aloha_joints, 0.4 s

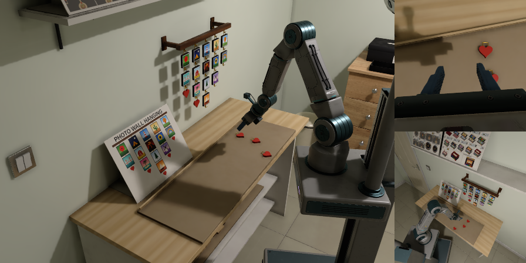R joints 50 31 2 133 -17 -18 1, 400 -346 147, 45 -35 -82, -53 -84 6, 59. Torso joints 598. Base. Camera 388 1290 1061, 13 -85 -50, -99 -14 -1
[0.866, 0.534, 0.027, 2.322, -0.298, -0.320, 0.009, 0.54, 0.598, 0.000, 0.000, 0.000]

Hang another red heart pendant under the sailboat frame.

[1.061, 0.631, 0.163, 2.265, -0.397, 0.226, 0.007, 0.54, 0.598, 0.000, 0.000, 0.000]
